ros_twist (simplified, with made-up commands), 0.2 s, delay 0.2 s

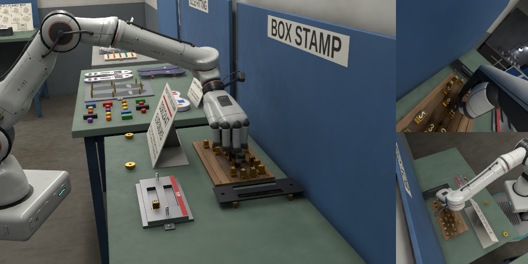R 722 141 44, 4 -5 -100, 51 -86 6, 2, tips 21 49 177, 23 82 178, 9 62 103, -14 57 92, -30 55 83. Base. Camera 810 -1025 563, -15 92 -35, 99 15 -4

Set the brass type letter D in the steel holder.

twist: {linear: {x: -0.019, y: -0.040, z: 0.084}, angular: {x: -0.02, y: 0.07, z: 0.22}}
gripper: {position: 0.000}
thumb: {thumb_x: 0.000, thumb_y: 0.000, thumb_z: 0.000}
index: {index_x: 0.000, index_y: 0.000, index_z: 0.000}
middle: {middle_x: 0.000, middle_y: -0.001, middle_z: -0.009}
ring: {ring_x: 0.000, ring_y: 0.000, ring_z: -0.007}
little: {little_x: -0.004, little_y: 0.001, little_z: -0.005}
cmd_vel: {linear: {x: 0.000, y: 0.000}, angular: {z: 0.00}}
